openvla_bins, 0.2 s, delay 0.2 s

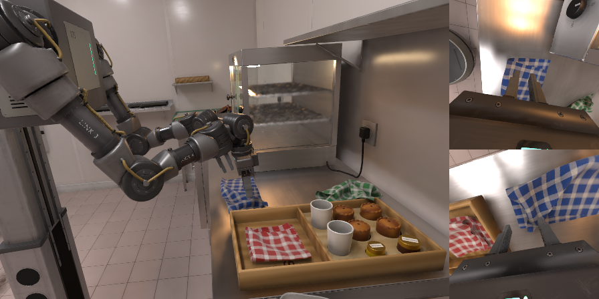R 73 125 864, 17 94 30, -7 -30 95, 55. L 12 73 1075, 40 83 38, 92 -38 -12, 20. Base. Camera 456, -7 -95 -30

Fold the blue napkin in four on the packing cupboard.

130 128 128 128 128 128 127 133 128 128 129 128 126 40 128 128 128
